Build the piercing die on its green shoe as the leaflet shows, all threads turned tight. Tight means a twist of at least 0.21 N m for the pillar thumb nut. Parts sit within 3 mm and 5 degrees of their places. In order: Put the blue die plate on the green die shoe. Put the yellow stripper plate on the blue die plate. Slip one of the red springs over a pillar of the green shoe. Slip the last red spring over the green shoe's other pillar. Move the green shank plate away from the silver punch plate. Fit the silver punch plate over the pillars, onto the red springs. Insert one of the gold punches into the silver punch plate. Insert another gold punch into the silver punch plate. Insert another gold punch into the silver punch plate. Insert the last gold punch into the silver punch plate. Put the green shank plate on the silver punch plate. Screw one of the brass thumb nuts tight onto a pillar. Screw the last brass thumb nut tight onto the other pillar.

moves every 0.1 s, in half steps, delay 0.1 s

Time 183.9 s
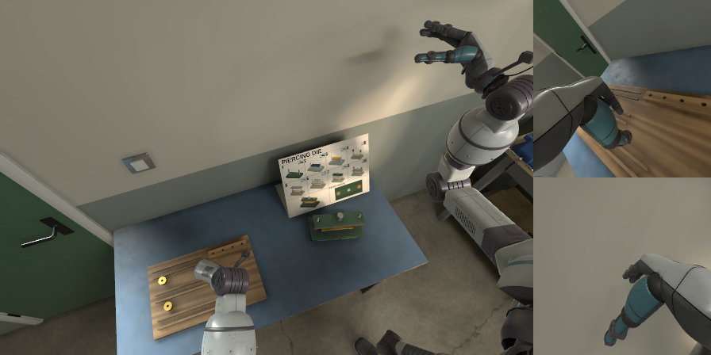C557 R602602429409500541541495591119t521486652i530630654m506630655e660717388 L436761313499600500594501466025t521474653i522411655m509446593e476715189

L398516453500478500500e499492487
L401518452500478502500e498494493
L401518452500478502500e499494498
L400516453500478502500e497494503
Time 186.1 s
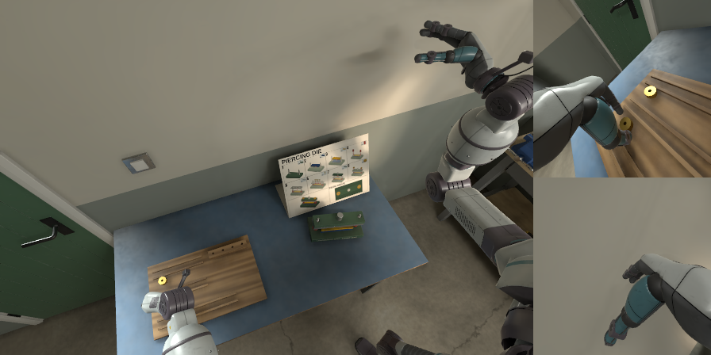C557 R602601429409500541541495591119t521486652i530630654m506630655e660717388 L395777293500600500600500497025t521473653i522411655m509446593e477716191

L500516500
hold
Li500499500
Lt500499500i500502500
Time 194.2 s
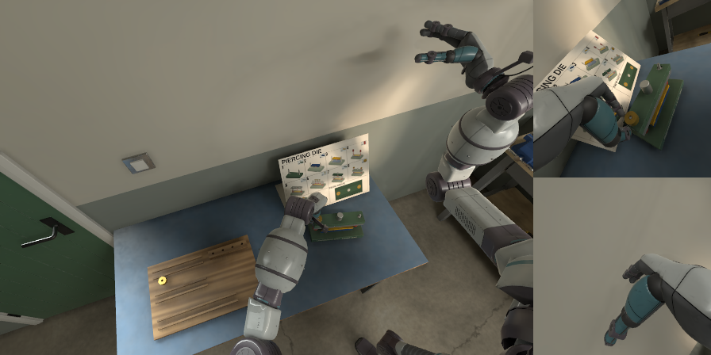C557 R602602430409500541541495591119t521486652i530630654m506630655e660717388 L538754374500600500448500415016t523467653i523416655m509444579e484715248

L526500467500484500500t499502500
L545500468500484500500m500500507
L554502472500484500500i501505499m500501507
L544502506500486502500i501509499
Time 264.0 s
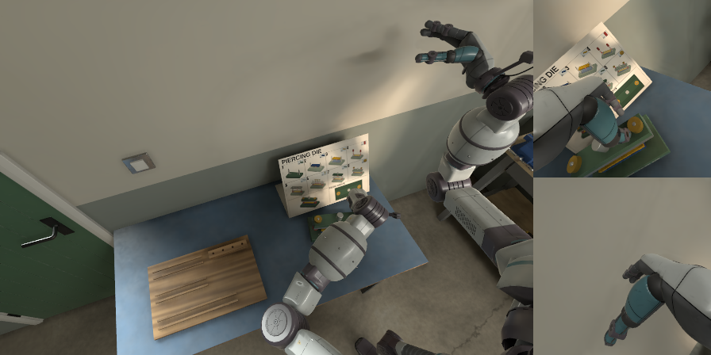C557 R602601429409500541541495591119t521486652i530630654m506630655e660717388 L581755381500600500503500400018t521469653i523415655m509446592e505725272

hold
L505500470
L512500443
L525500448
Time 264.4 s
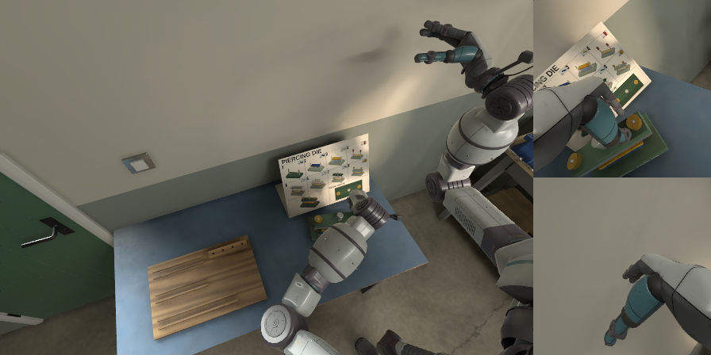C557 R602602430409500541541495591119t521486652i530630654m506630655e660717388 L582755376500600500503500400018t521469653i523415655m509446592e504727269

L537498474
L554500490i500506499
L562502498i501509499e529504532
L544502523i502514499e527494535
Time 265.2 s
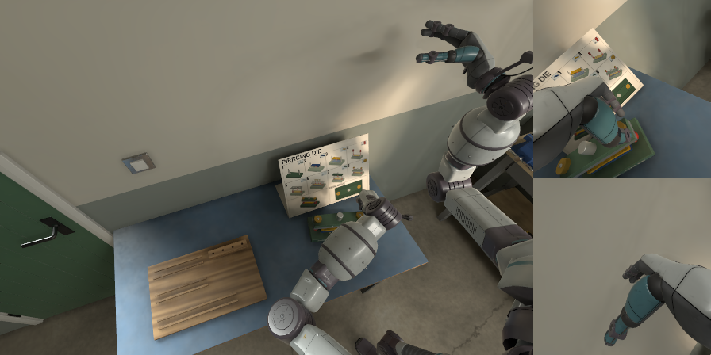C557 R602601429409500541541495591119t521486652i530630654m506630655e660717387 L589755379500600499502499400022t525474654i523418654m509446592e509727275

L437500504t495495499
L460500480t494491499
L495500453t497491499
L525502455t500498500e493508486
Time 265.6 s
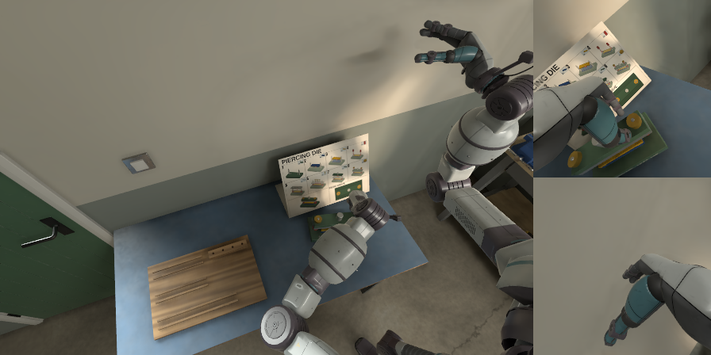C557 R601602429409500541541495591119t521486652i530630654m506630655e660717387 L582755376500600500503500400018t520468653i523415655m509446592e504727268

L541498475t501501500
L556500489i501506499
L558502497i502509499
L540502522i502513498
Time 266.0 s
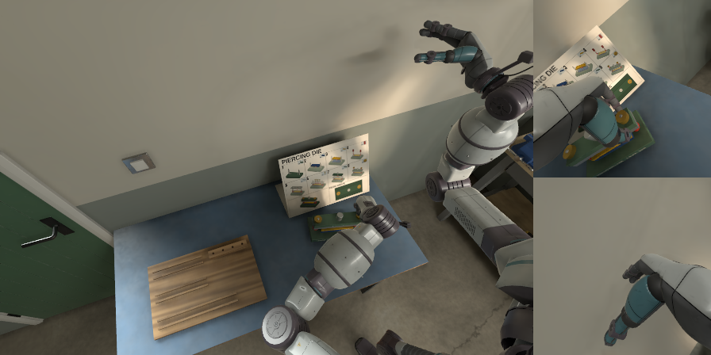C557 R601602430409500541541495591119t521486652i530630654m506630655e660717388 L591755373500600500503500400023t521469653i521405656m509446592e508729271

L506500545i502515498
L478498542i501513498
L459500525i500502500
L446500510i499497501e472486481
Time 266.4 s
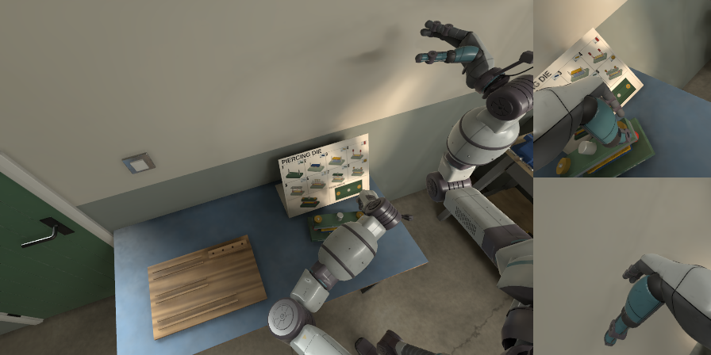C557 R602601429409500541541495591119t521486652i530630654m506630655e660717388 L589755379500600499503499400020t525473654i523420654m509446592e509727275

L439500504i499495501
L460500480t494491499
L495502453t497491499i500498500
L525502455t500498500
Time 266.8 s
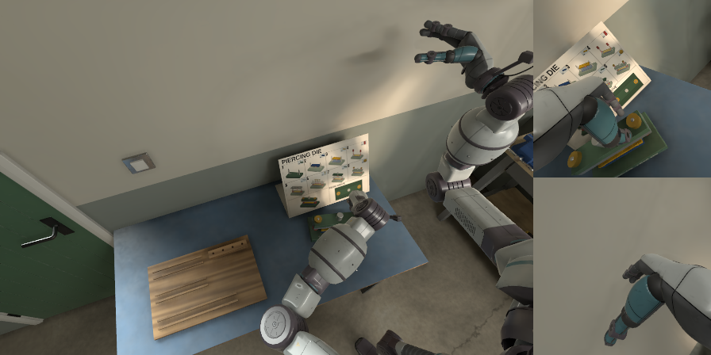C557 R601602430409500541541495591119t521486652i530630654m506630655e660717388 L582755375500600500503500400018t520468653i523415655m509446592e504727268

L541498475
L556500489t501502500i501506499
L558502497i501510499
L540502522i502514498e527494535
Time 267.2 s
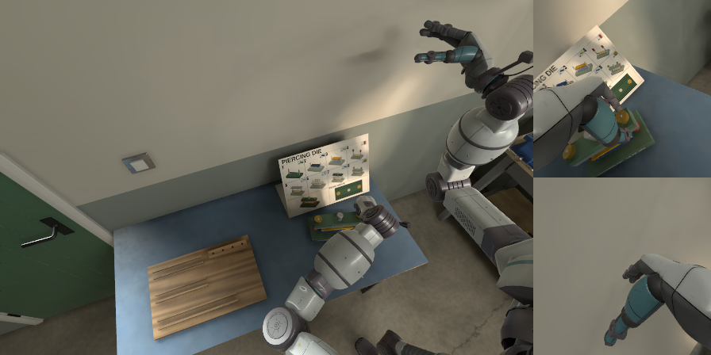C557 R602602430409500541541495591119t521486652i530630654m506630655e660717388 L591755373500600500503500400023t521469653i521405656m509446592e508729271

L505500547i502516498
L478498542i502513498
L459500523i500502500
L446500510i500496501
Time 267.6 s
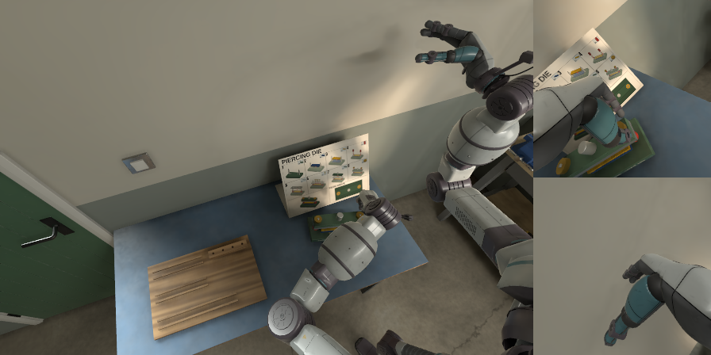C557 R602601429409500541541495591119t521486652i530630654m506630655e660717387 L589755379500600499502499400020t525473654i523420654m509446592e509727274

L438502510t496496499i499495501
L453502509t494491499
Lt496491499
Lt499496500i500499500
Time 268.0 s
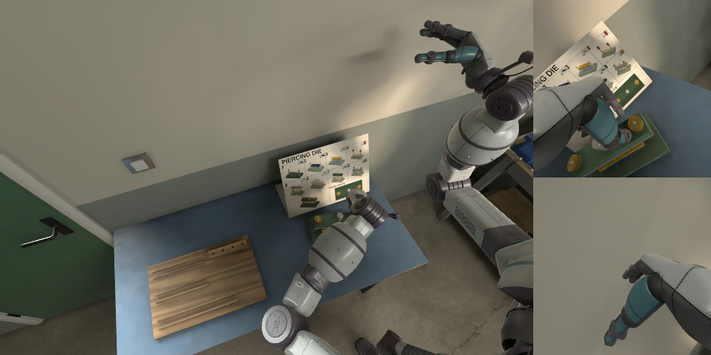C557 R601601429409500541541495591119t521486652i530630654m506630655e660717387 L580755381501600499503499400018t520469653i523416655m509446592e505726271

hold
Lt501499500
hold
Lt502500500
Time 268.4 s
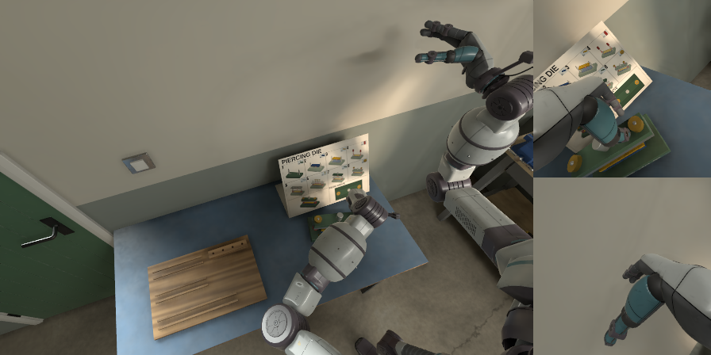C557 R602601429409500541541495591119t521486652i530630654m506630655e660717387 L581755381500600500503500400017t520467653i523415655m509446592e505726271

Lt502501500
hold
L501500496
L506500475t502502500
L514500450t501502500e487508476
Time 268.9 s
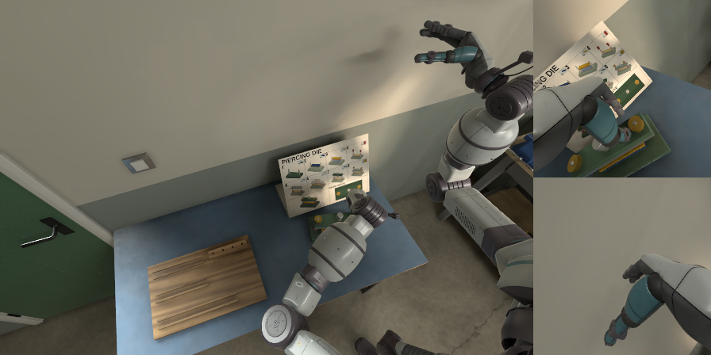C557 R602601429409500541541495591119t521486652i530630654m506630655e660717387 L581755380500600500503500400017t521468653i523415655m509446592e505726270

L526500453t500501500e495508486
L537500474
L552502490
L561502496i501509499
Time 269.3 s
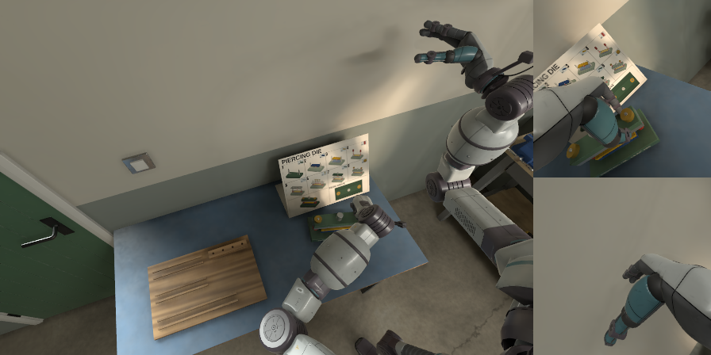C557 R601601429409500541541495591119t521486652i530630654m506630655e660717388 L586755373500600500503500400023t522469653i521406656m509446592e506728270

L545500519i502513498
L510500545i502515498
L479498544i502513498
L461500526i500502500e486484499
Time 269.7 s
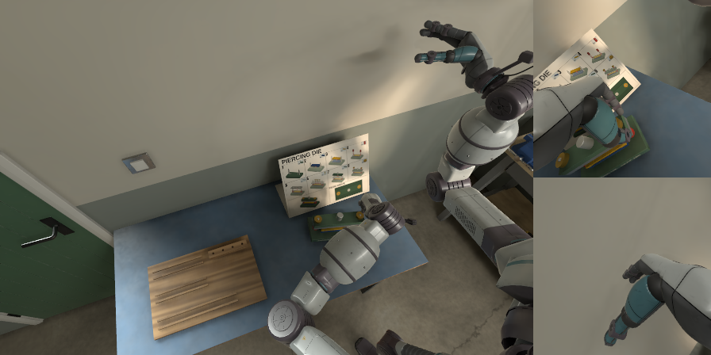C557 R602601429409500541541495591119t521486652i530630654m506630655e660717388 L592755378500600500503500400017t522469653i523418654m509446592e510728275

L448500510i500497501
L437502506t495496500i499495501
L455502483t492491499
L490500456t495490498
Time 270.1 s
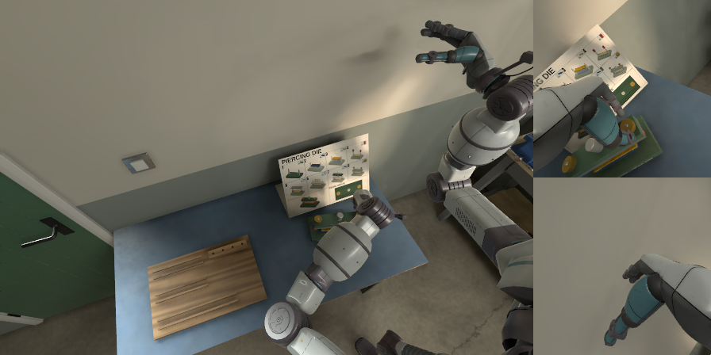C557 R602601429409500541541495591119t521486652i530630654m506630655e660717388 L582755380500600500503500400022t523474654i523416655m509446592e505726271

L521502454t499496499
L539500474t501500500
L554500488t502502500
L561500496i501509499e529504532
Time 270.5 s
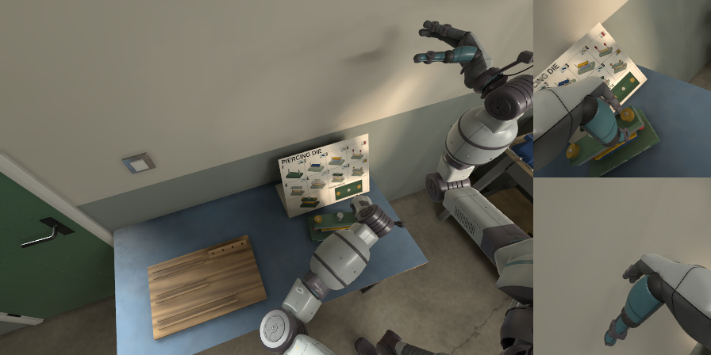C557 R601601429409500541541495591119t521486652i530630654m506630655e660717388 L586755373500600500503500400021t520467653i521407656m509446592e506729270

L543500518t501502500i502512498e527496535
L508500545i502515498e519486533
L479500544i502513498
L461500526i500503500
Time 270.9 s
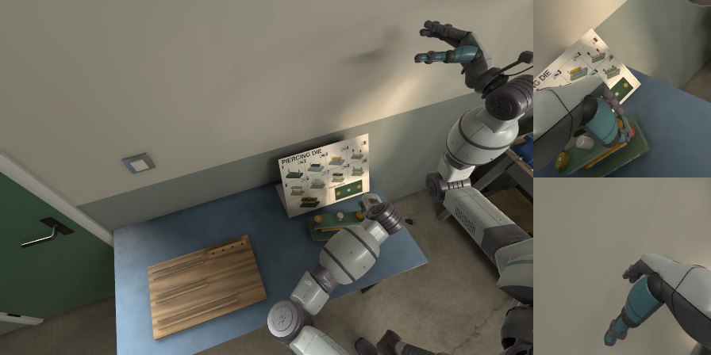C557 R602601429409500541541495591119t521486652i530630654m506630655e660717388 L592755378500600500503500400017t522469653i523417654m509446592e510727275

L448500510t499499500i500497500
L437500506t495496500i499495501
L455502483t493491499
L490500456t495490499
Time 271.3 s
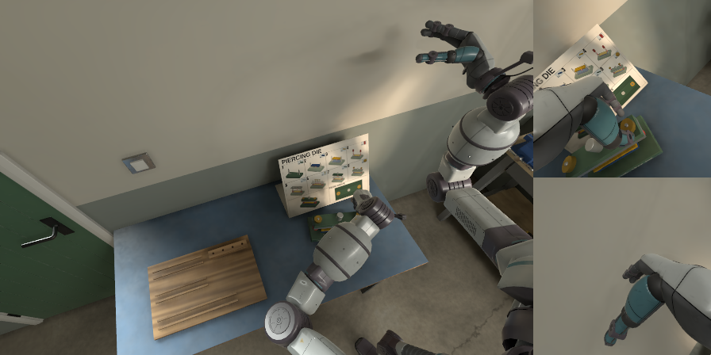C557 R602601429409500541541495591119t521486652i530630654m506630655e660717388 L582755380500600500503500400022t522473654i523416654m509446592e505726270

L523502454t499497499
L541500473e509506506
L554500488t502502500
L559500496i501509499
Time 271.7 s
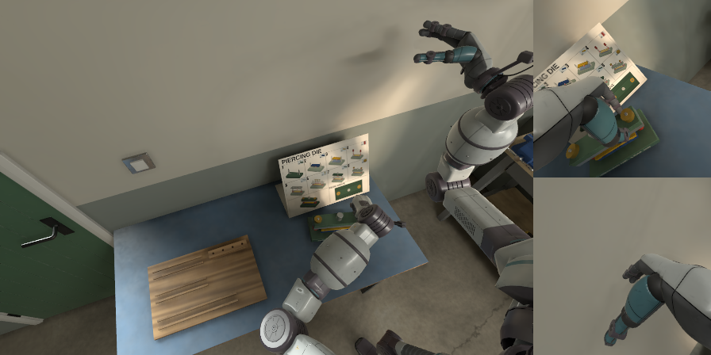C557 R602601429409500541541495591119t521486652i530630654m506630654e660717388 L586755373500600500503500400021t520468653i521407656m509446592e506728270

L543502518i502512498
L510500544i502514498
L479500544i502513498
L461500526i500503499
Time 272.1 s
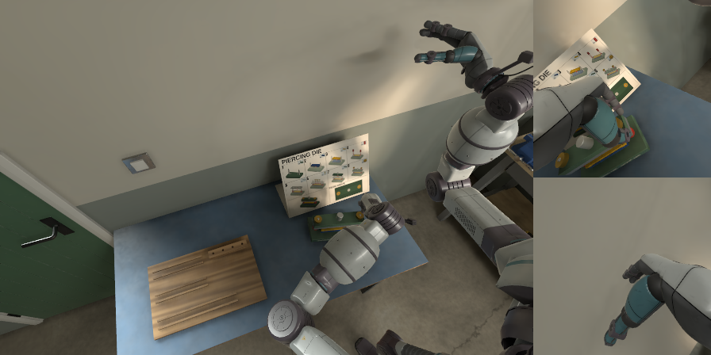C557 R602601429409500541541495591119t521486652i530630654m506630655e660717388 L592755378500600500503500400017t521469653i523417654m509446592e510728275

L448502510i499497500
L437502507t495497500i499495501e467486476
L447502508t491493499
L473500508t492489499
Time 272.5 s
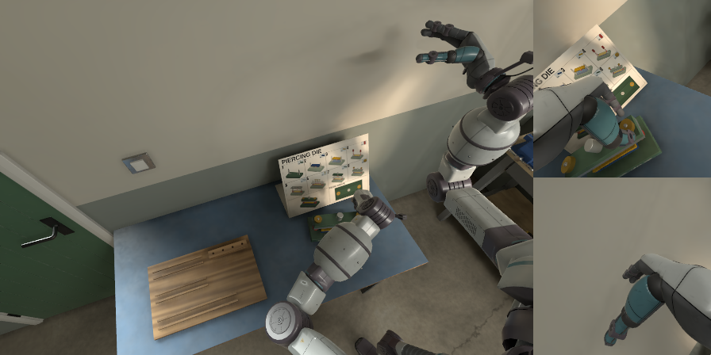C557 R602601429409500541541495591119t521486652i530630654m506630654e660717388 L582755380500600499503499400027t525478654i523416654m509446592e505726271

Lt494486498
hold
Lt499495499
Lt501498499
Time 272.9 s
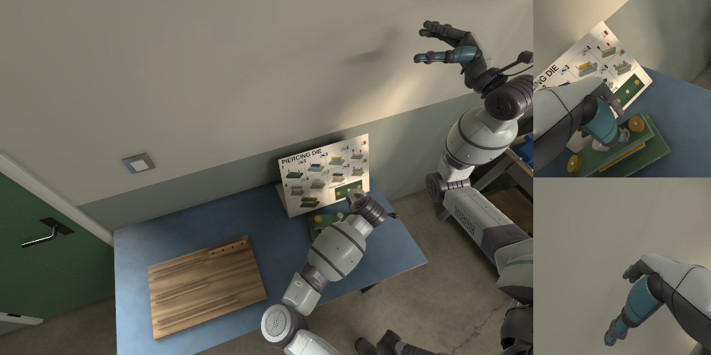C557 R602601429409500541541495591119t521486652i530630654m506630655e660717388 L581755381500600499503499400015t518466653i523415655m509446592e505726271

Lt502500500
Lt503502500
Lt503504501
L500500498t503505501
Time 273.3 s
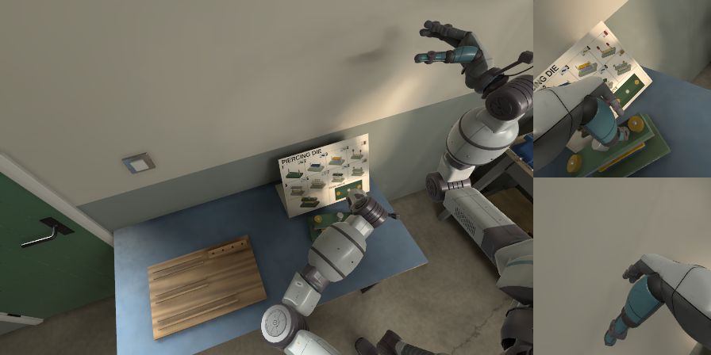C557 R601601429409500541541495591119t521486652i530630654m506630655e660717388 L581755381500600500503500400014t520465652i523415655m509446592e505726271

L506500477
L512500449t501504501
L522500450
L536500471t500501500
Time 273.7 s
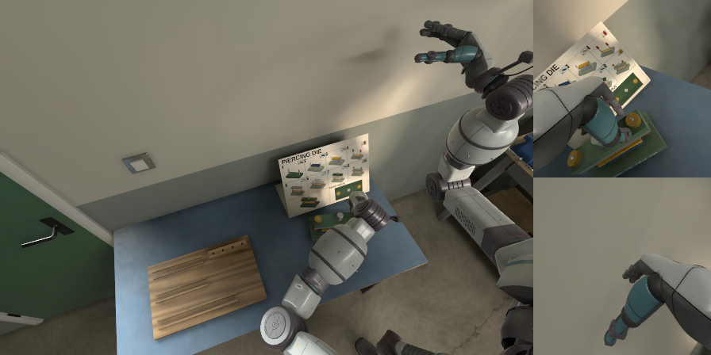C557 R602602429409500541541495591119t521486652i530630654m506630654e660717388 L582755375500600500503500400020t522470653i522413655m509446592e504728268

L550502489
L561502494i501509499
L548502516i502513498
L515500543i502515498e521486534
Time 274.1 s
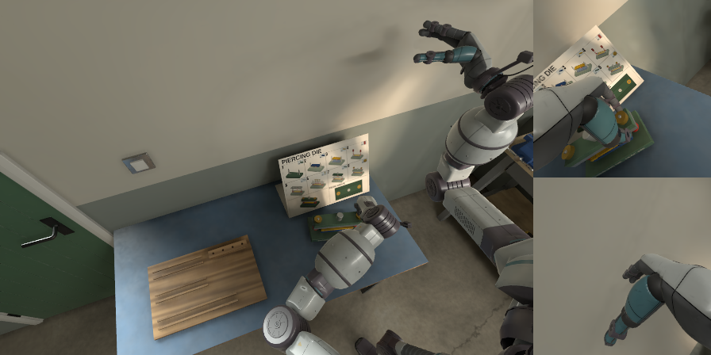C557 R601602430409500541541495591119t521486652i530630654m506630655e660717388 L591755373500600500503500400024t522470653i521405656m509446592e509730272

L483498545i502514498e504480519
L462498528i500504499e488484499
L450502511i499497501
L437502507t495497500i499495501
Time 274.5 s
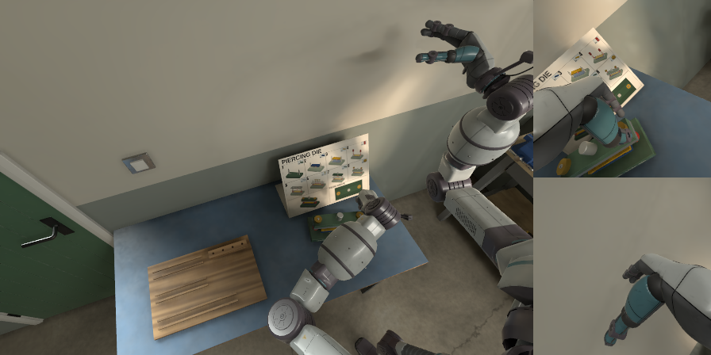C557 R602601429409500541541495591119t521486652i530630654m506630655e660717387 L589755379500600499502499400019t528473654i523420654m509446592e508727274

L448502494t490494499
L476502478t489489498
L516502477i500499500
L536502488t498498500
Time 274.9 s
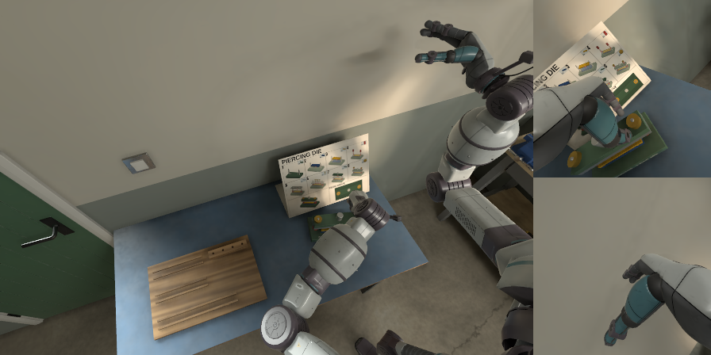C557 R601601429409500541541495591119t521486652i530630654m506630655e660717387 L581755377500600500503500400017t520468653i523415655m509446592e505727269

L535498498t501501501
L518500500t502502501
L504500501
hold
